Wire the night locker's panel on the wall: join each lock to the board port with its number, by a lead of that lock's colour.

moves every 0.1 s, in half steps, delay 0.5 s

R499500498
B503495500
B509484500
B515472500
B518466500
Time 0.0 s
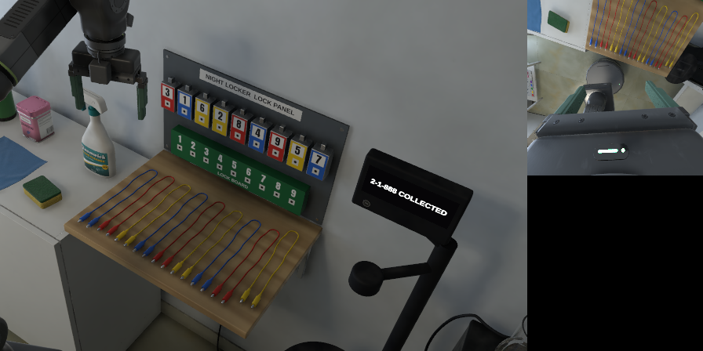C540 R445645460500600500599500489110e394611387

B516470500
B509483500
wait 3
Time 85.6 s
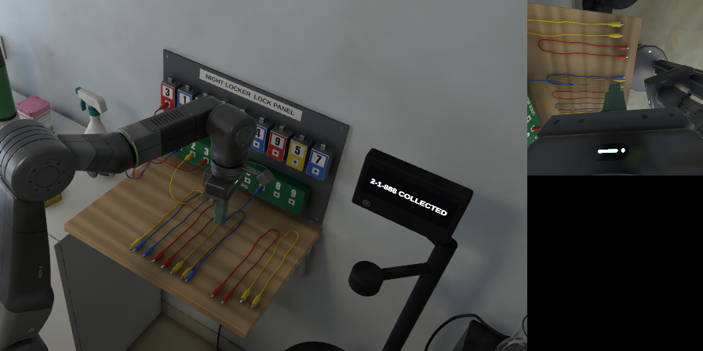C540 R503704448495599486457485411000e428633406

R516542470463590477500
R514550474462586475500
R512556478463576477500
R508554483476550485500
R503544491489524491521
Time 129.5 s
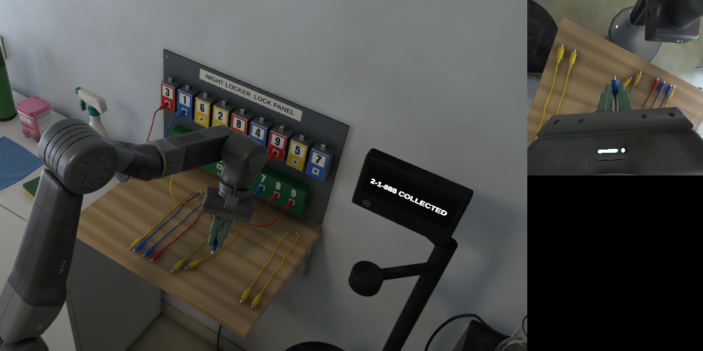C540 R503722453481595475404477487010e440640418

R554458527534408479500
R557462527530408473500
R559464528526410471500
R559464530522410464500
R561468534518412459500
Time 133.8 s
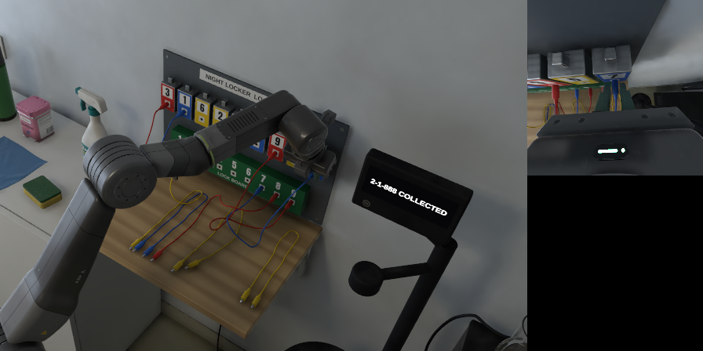C540 R556696489526585545586500450021e457649422

R367482442484498513500
R361500446483498511479
R359512450483500511500
R360518452481500511500
R367522456481500511500
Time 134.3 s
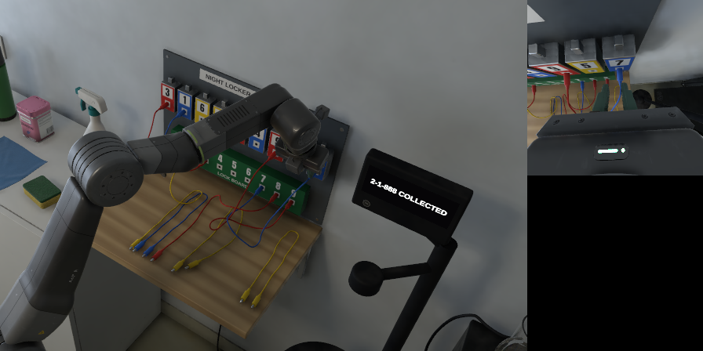C540 R548690483525587543586500450021e449643417

R378522461482500509500
R406518471486500507500
R439512481491500504500
R470506491494500502500
R488500496
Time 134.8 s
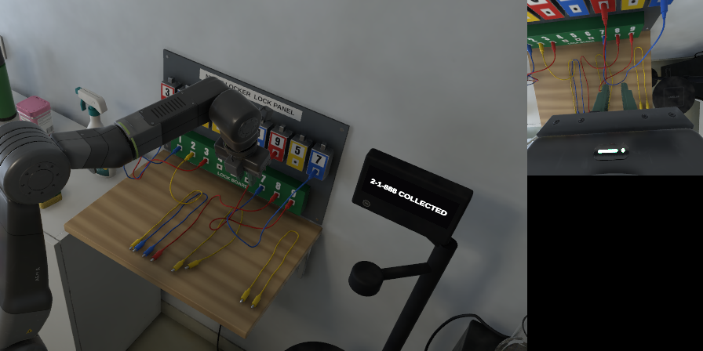C540 R512690469516594530586501450013e424632402

hold
hold
hold
hold
R493504500496478501500
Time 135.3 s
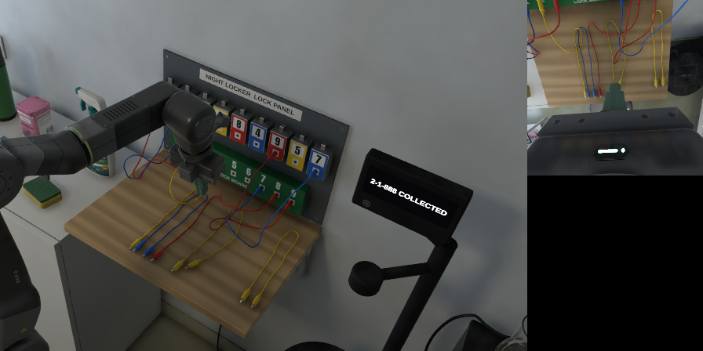C540 R491694462512597520586500449000e413630393

R486508500488454501500
R479512502484432501500
R472516502482416502500
R468518499482408505500
R467520501483406507500
R465522502487404509500
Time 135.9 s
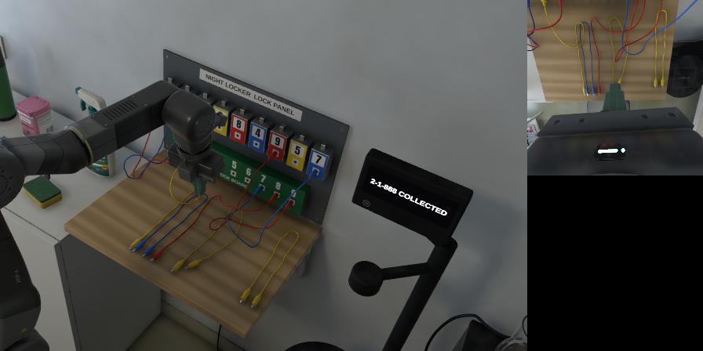C540 R490695462509598518591499459000e413630393

R464524500489404512500
R464524500491404516500
R464524500492406517500
R464526500494406521500
R464528500497406524500
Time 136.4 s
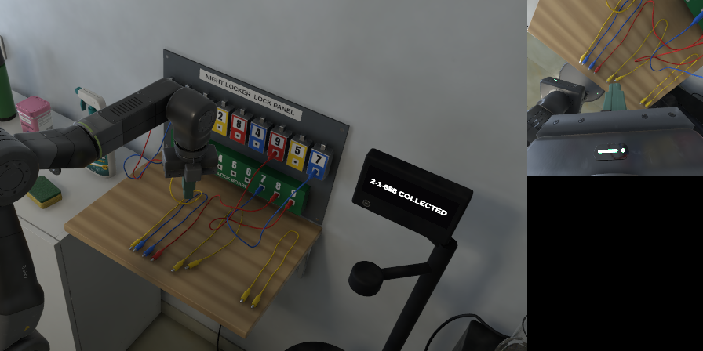C540 R483700463496600504593502536000e416630398

R465532502499408527500
R465534502500408529500
R467538501502408532500
R468544499504410535500
R470552498504418535500
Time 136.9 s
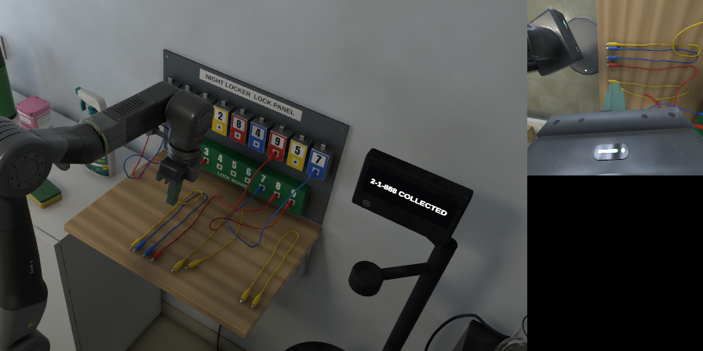C540 R472707463482597486521518596000e420632406

R474558498505428533500
R483552499506452523500
R492542498502478511519
R496526498
R497512499
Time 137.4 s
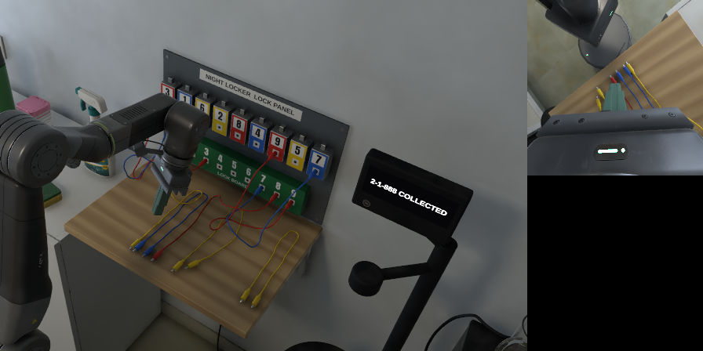C540 R465717463473592470446511584000e422634413

R499502498503500501500
R499500498
hold
hold
hold
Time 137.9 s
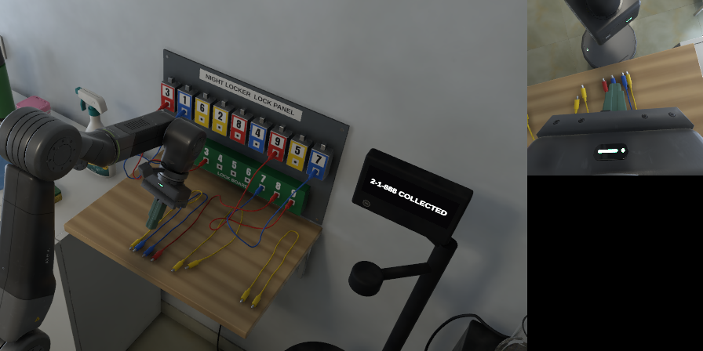C540 R462729463470588464423501564000e425637420

R498520497
R496544493497500499500
R494554492
R494552494
R494546494500502500500
R496538493
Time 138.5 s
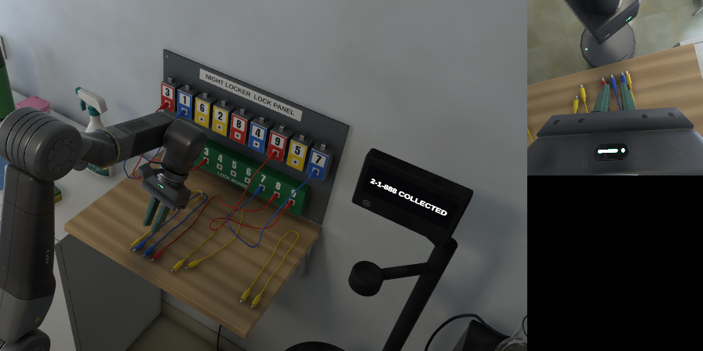C540 R462730463470589465423500564019e426637421

R497526495
R498516497
R498510497
R498506497
hold
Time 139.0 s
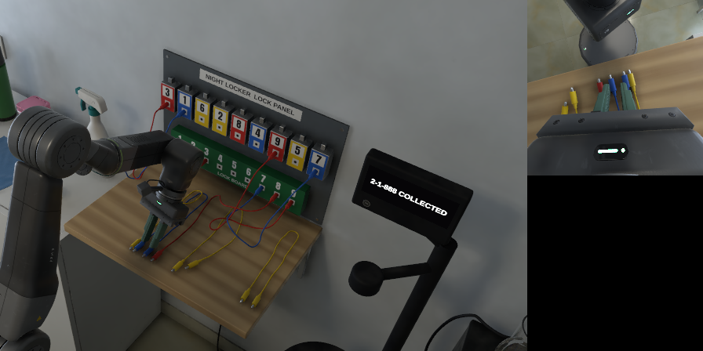C540 R461743462469588463424500565019e428639425

R497500499500500500481
hold
hold
hold
hold
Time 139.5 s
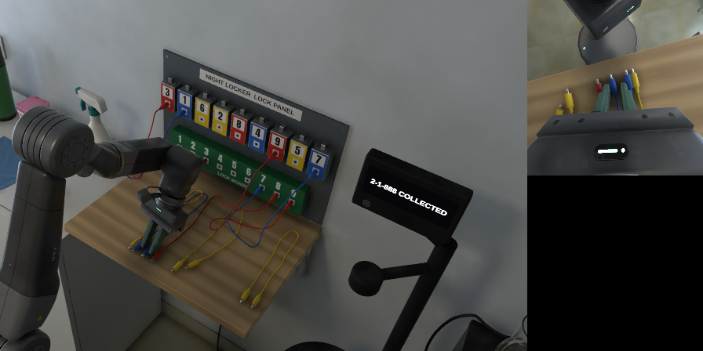C540 R460746461469588463424500565019e429640427

hold
hold
hold
R505468504500510493500
R512434514500524486500
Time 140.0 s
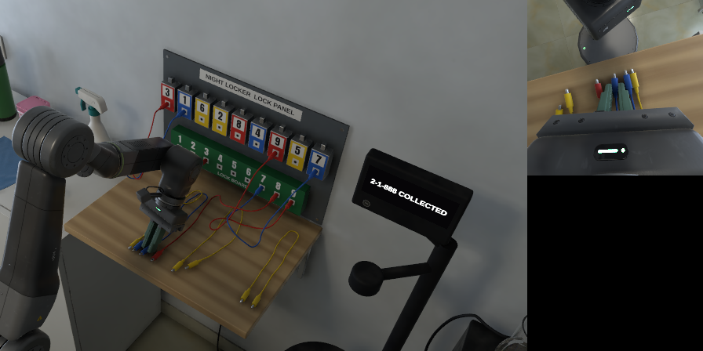C540 R460746462470588463424500565010e429640427

R519420528500550471500
R524428539499576460500
R524442544502590456500
R526458545506592458500
R527472547510594464500
R528480549513596469500
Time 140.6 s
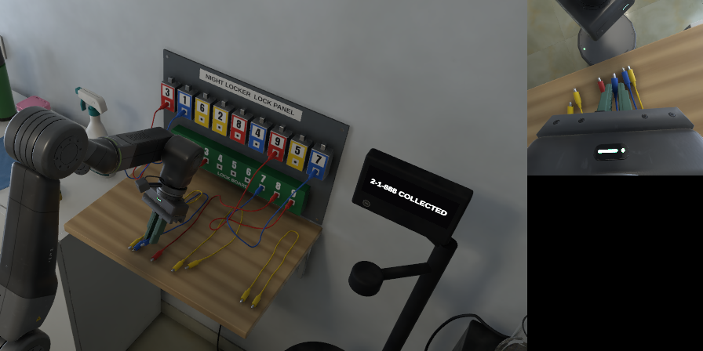C540 R462738464472590467433506574010e427638423

R529486550516598473500
R529490550521598477500
R530494552524598482500
R530496552527598487500
R531500557532598493500
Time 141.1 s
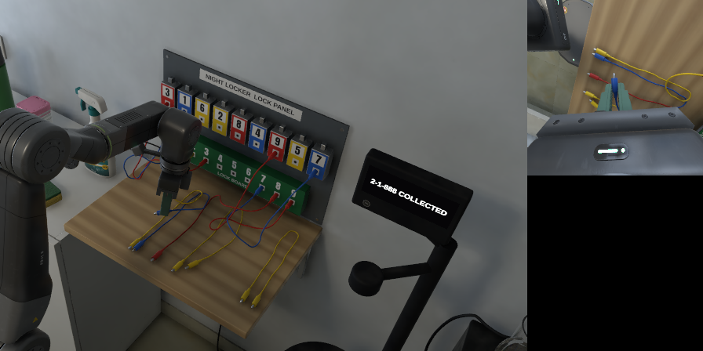C540 R469726476488599488513513598010e422635416

R532502558535596498500
R535506563538594503500
R537508567540594507500
R542514573541588511500
R545516578541578514500
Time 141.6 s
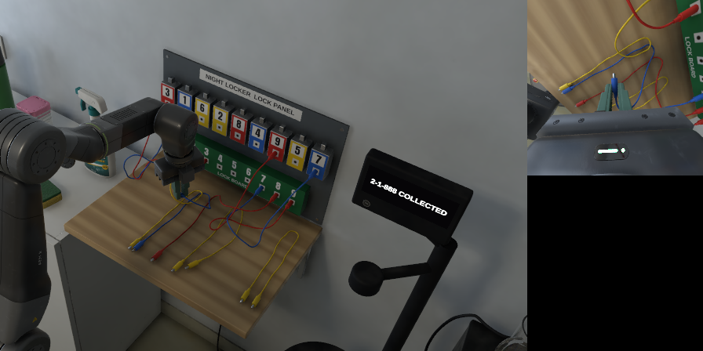C540 R478724491505599512586489550010e421634415

R537516567528550510500
R526512545512522504500
R514508524
R505504511503500501500
hold
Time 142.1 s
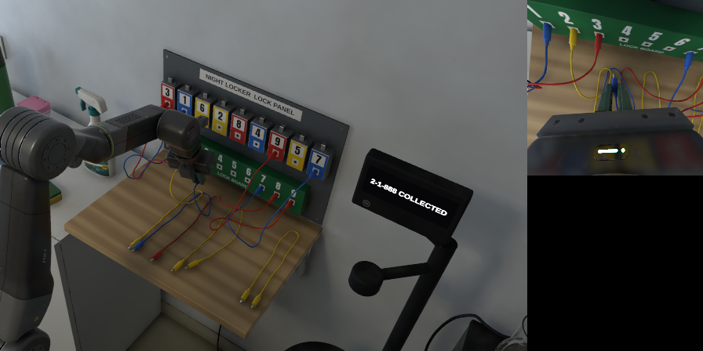C540 R489727511521590537591495459010e425637422

R499498498
hold
hold
hold
hold
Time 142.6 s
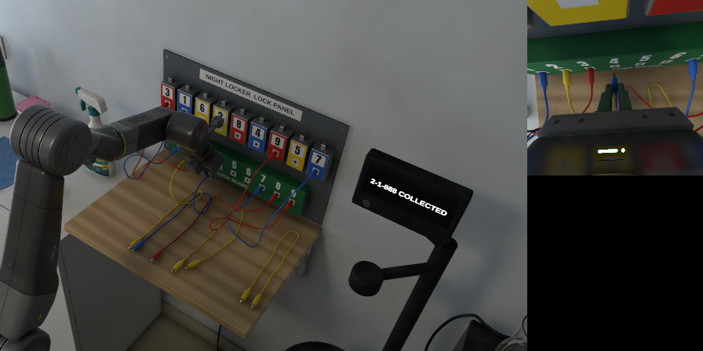C540 R493729518523588541587500450010e427640427

hold
R502496503502496499500
R507496510503492498500
R509498511503494498500
R507498510
R505498511
R505498511
R508498516
R508498519
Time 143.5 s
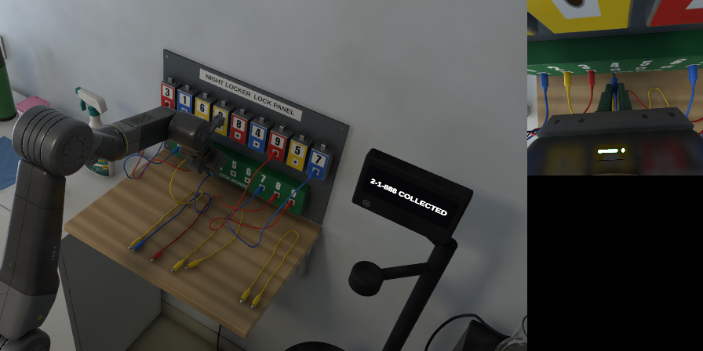C540 R494729520522588543588500453010e428641428

R506498520502498499500
R507500522
hold
hold
hold
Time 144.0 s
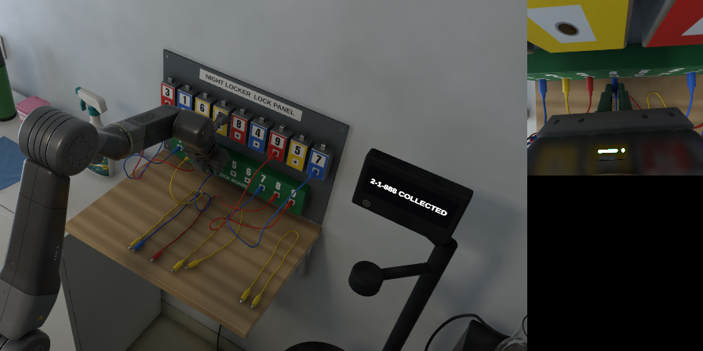C540 R496729522522588542588500453010e430642431

R500500507
R496500501504498499511
R494500499
hold
R494498499502498499500
hold
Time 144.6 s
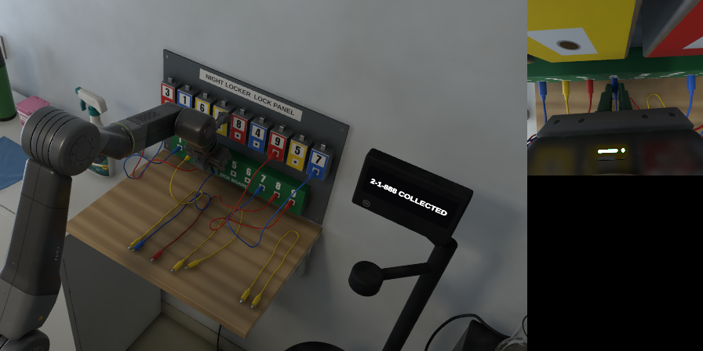C540 R497729523522588541588500453010e430643432

hold
R498494497
R493476486
R483454468498502501500
R470432441493502504500
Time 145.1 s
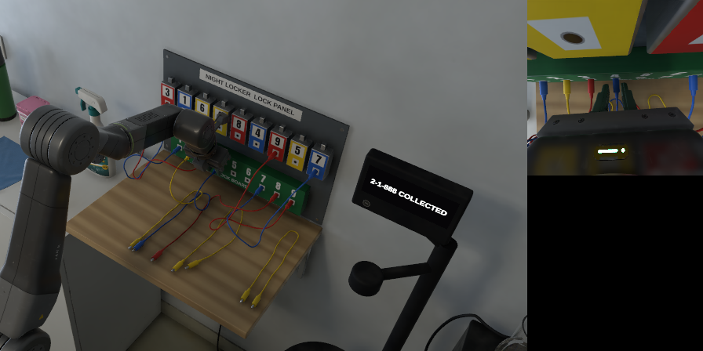C540 R496729523522588543589500454021e430642431

R458422420490502507500
R453422404487502506500
R450428396486502507479
R448434393484502508500
R447440391482502509500
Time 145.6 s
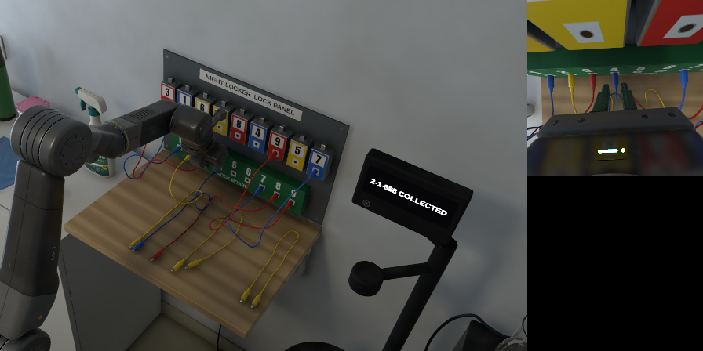C540 R494723518522588542588500453021e428640427

R449446395482504509500
R454454406484504508500
R465466430487502506500
R478478452490502507500
R489490476
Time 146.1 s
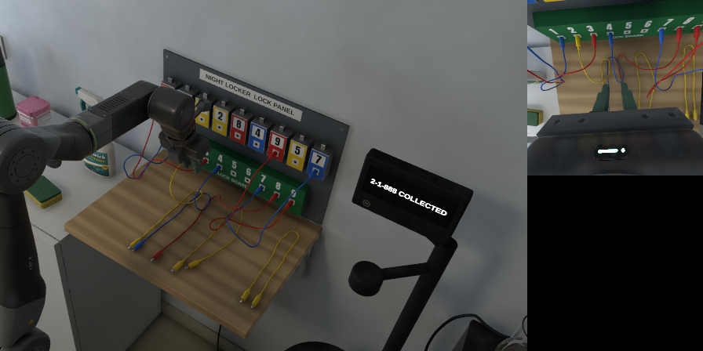C540 R480702490516594529588500452021e414631401

hold
hold
hold
hold
hold
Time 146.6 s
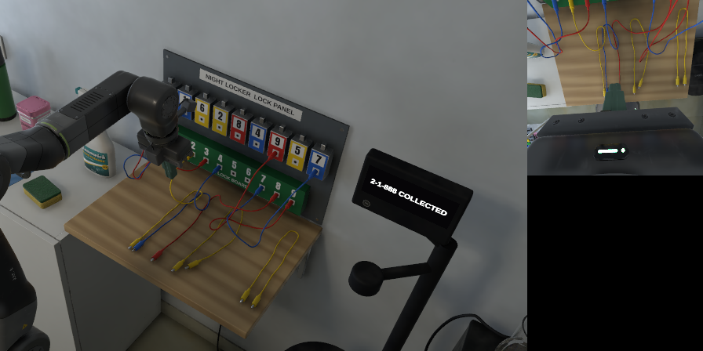C540 R473694473511597520586500449000e409629390

hold
R493504497496520505500
R489510495492544510500
R482518495487568516500
R478524493484586516500
R476530492482594512500
R473532492479594509500
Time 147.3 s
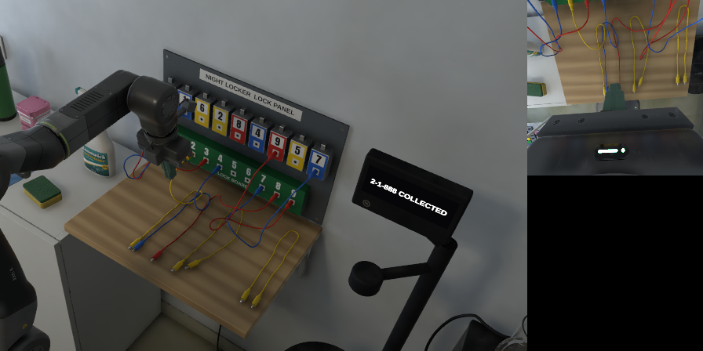C540 R472694473511598519585501448000e409629390

R473532492478596503500
R474534493477596498500
R473536492476594492500
R473538492474594486500
R473540492474592479500
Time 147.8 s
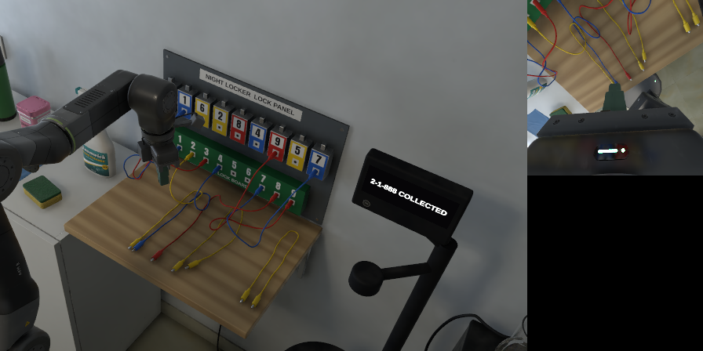C540 R468700472506600502539499408000e411630396

R473542492475592473500
R473548492474590469500
R476554492474586465500
R478562493474580462500
R481568493478570464500
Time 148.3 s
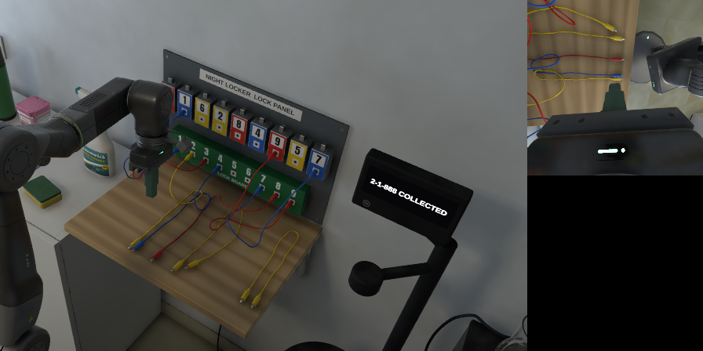C540 R461709470501597477455480413000e414632406

R488560496486544476500
R493546497494520487529
R498526497
R499512498502502499500
hold
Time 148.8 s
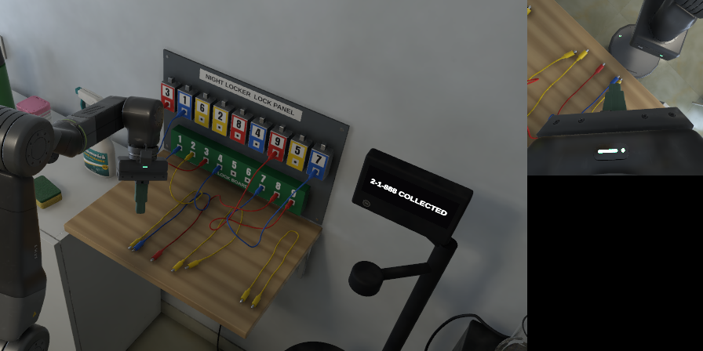C540 R454723468500589454403489478000e416635419

hold
hold
hold
hold
R523476487500500500471
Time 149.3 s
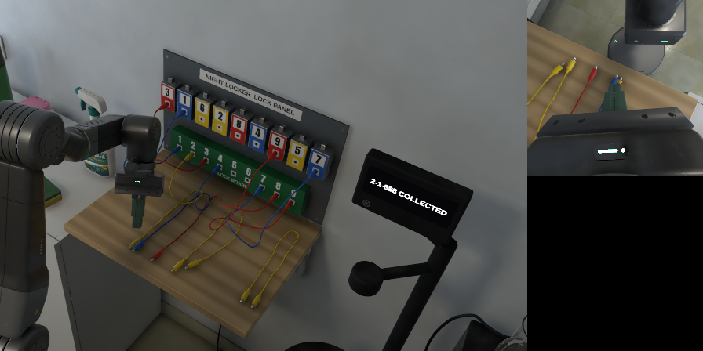C540 R453734468500585448400500500010e417638427

R547452476
R574434463500502500500
R593428455500506500500
R607430448500510500500
R612440444500514500500
R615456442499520498500
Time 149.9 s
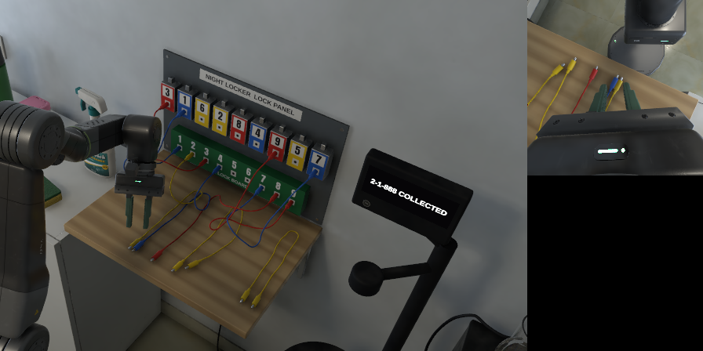C540 R454732467500585448400500500029e417638426

R620470442499522498500
R621490441499524498500
R621508441498526501500
R616530444498526501500
R610552448499526498500
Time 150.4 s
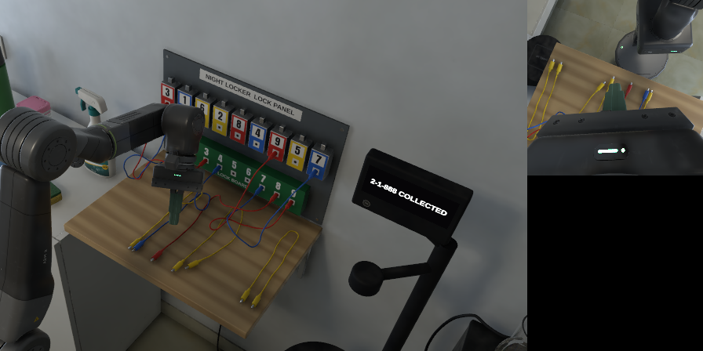C540 R479715455496586449400500507000e425636419

R593572455499526498500
R575584464499522498500
R545574477499514498500
R519552489499506498521
R505528497
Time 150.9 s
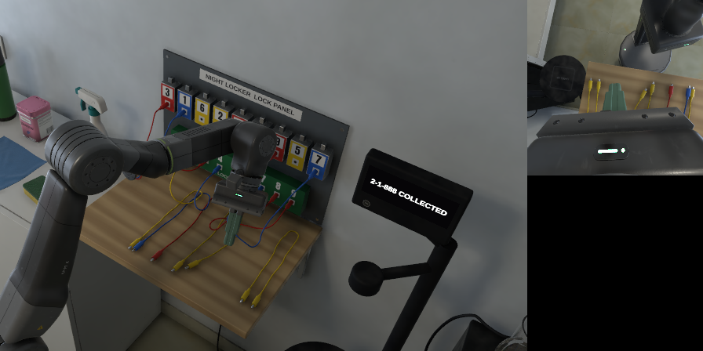C540 R511714440484585451405499530000e445643421

R502514499
R499504498
hold
hold
hold
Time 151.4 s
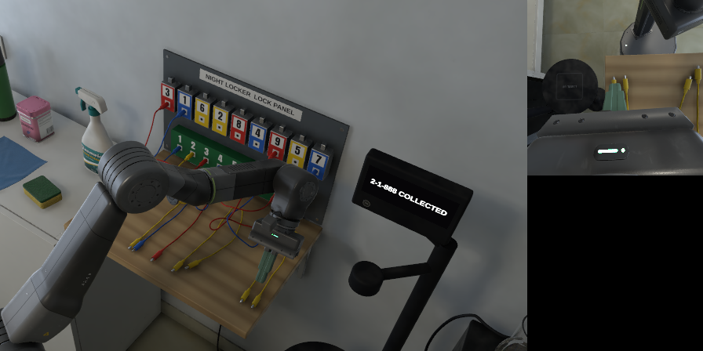C540 R528732432476585453411500545000e462654424

hold
R496524493500502500500
R492546488
R495550489
R496536493
R497526495
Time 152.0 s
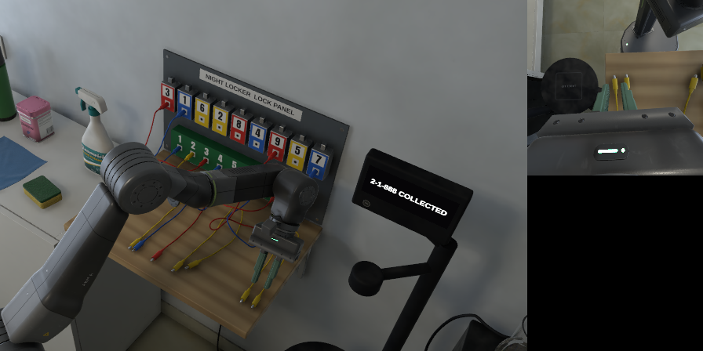C540 R529734432476585453411500545021e463654424

R497518495
R498510497
R497504499
R497500499
R497500499500500500479
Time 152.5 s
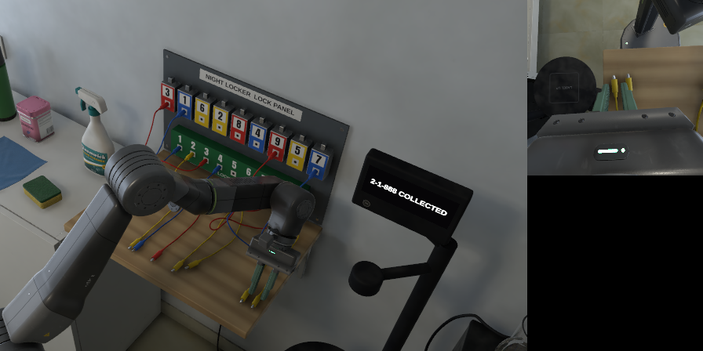C540 R528743430476585453411500546021e465656425

hold
hold
hold
hold
hold
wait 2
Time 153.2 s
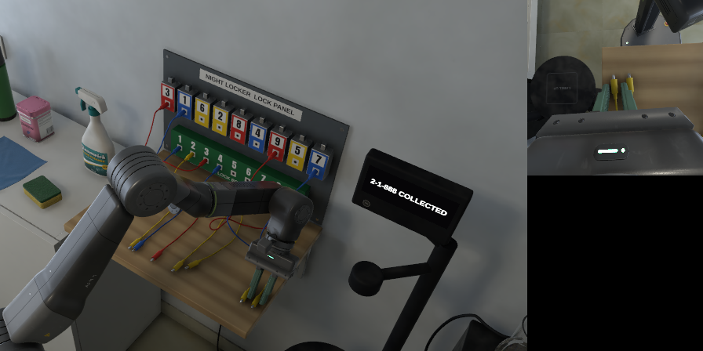C540 R528746430476585453411500546021e465656425

R502466506507490503500
R504428517516476506500
R504402531529450512500
R504400543541424518500
R504410550544410516500
R504424550544404512500
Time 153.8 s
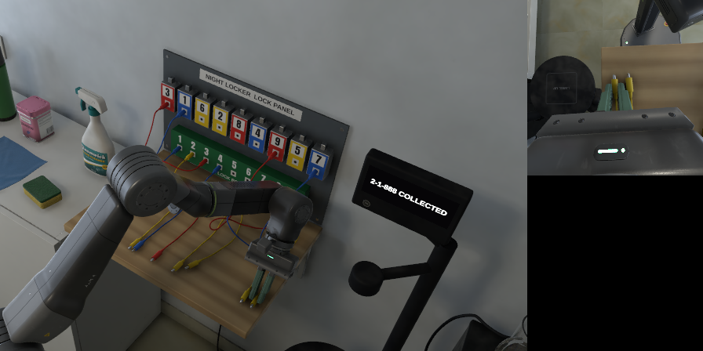C540 R528746430476585453411499545010e465656425

R504434553540402507500
R504442553538400503500
R503448555534400497500
R504450557532398491500
R506452559528398484500
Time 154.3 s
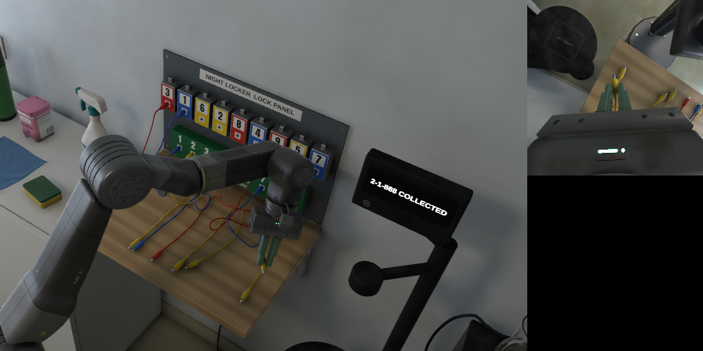C540 R530720442490596474405483474010e454646419

R506456559526398478500
R507460560523400473500
R509464564519400468500
R512466569516402463500
R513470573513404458500
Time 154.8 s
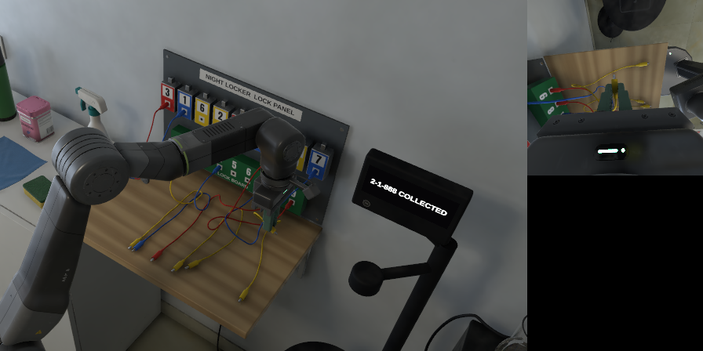C540 R531708456504600500457502410010e447642415

R519476579511408452500
R524484583509418453500
R525494570507448467500
R522504550503476483500
R512504528501492494500
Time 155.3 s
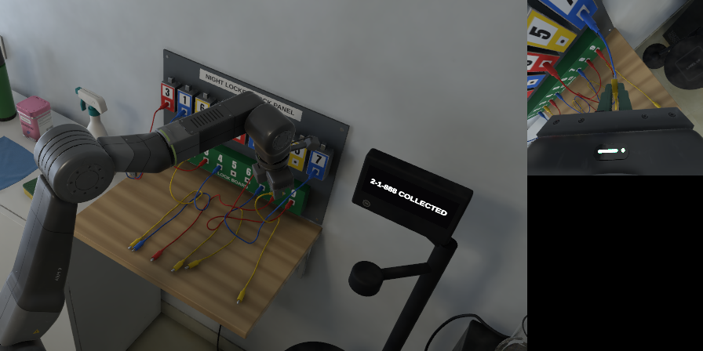C540 R534698473519594529548517414010e441639412

R503502512
R499498503
hold
hold
hold
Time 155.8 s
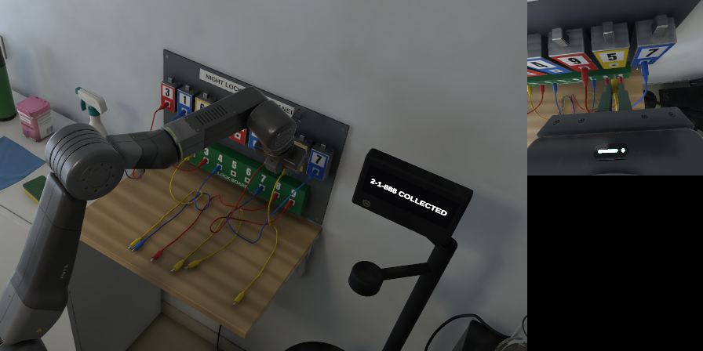C540 R540696491526585546586501449010e444641417

hold
hold
hold
R501498502502500499500
R505496504503500498500
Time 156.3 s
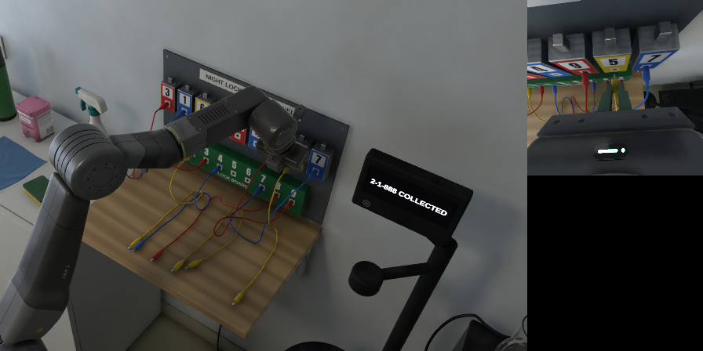C540 R541696492526585546586500450010e445642418

R506496506
R504498507
R504500509
R506498513
R507496514
R508496516
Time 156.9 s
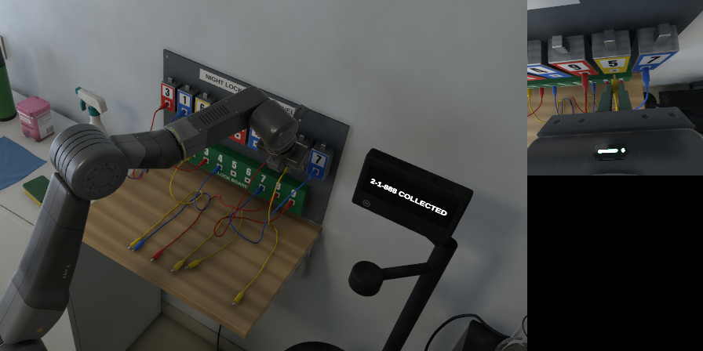C540 R542696493527584547586500449010e445642418

R508496516
R508498516
hold
hold
hold
